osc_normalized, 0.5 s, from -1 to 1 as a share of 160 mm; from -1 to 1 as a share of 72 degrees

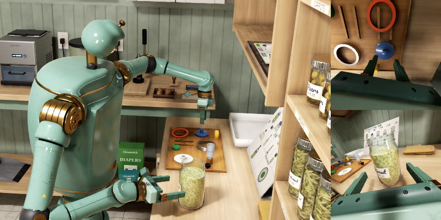R 408 -54 87, 75 66 -10, 66 -75 1, 110. L 393 604 88, 1 0 -100, -1 100 0, 45. Base. Camera 710 -1368 901, -23 90 -36, 96 26 3

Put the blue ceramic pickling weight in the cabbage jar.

[0.194, 0.161, -0.026, 0.000, 0.000, 0.000, -1.00, -0.013, -0.023, -0.197, 0.000, 0.000, 0.000, 0.18, 0.000, 0.000, 0.000]
